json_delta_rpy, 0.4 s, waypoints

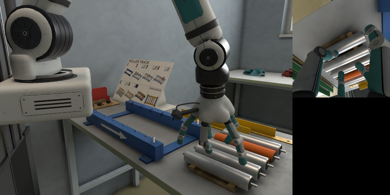R 478 -109 103, 15 11 -98, 80 58 18, 61, tips 0 -24 146, 86 -28 146, 27 37 147, -27 37 147, -86 -28 146. Base. Camera 167 -577 378, 25 93 -26, 97 -26 -2

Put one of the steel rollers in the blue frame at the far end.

{"arm": {"position": {"x": -5.0, "y": -13.0, "z": -23.2}, "rotation": {"roll": 0.7, "pitch": -1.1, "yaw": -7.7}, "thumb": {"thumb_x": 0.0, "thumb_y": -0.1, "thumb_z": 0.0}, "index": {"index_x": -0.3, "index_y": 0.2, "index_z": 0.1}, "middle": {"middle_x": 0.2, "middle_y": 0.3, "middle_z": 0.4}, "ring": {"ring_x": -0.2, "ring_y": 0.4, "ring_z": 0.4}, "little": {"little_x": 0.3, "little_y": 0.2, "little_z": 0.1}}}
